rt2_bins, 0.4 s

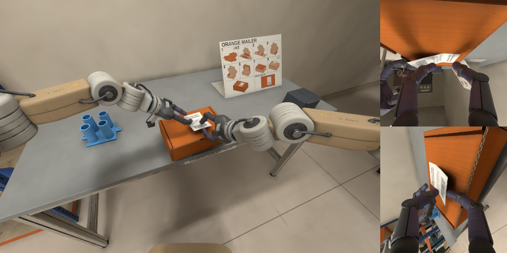R 516 -52 890, 67 47 -58, -54 -23 -81, 14, tips 0 -18 146, 0 13 142. L 567 14 895, 36 -67 -65, 88 47 0, 33, tips 0 27 148, 0 -23 147. Base. Head 0 45. Camera 111 0 1300, 71 0 -71, 0 -100 0

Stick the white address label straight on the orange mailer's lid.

0 128 128 128 128 128 128 252 128 128 128 128 106 129 116 141 126 128 128 128 194 128 128 128 128 128 128 128 128 128 128 128
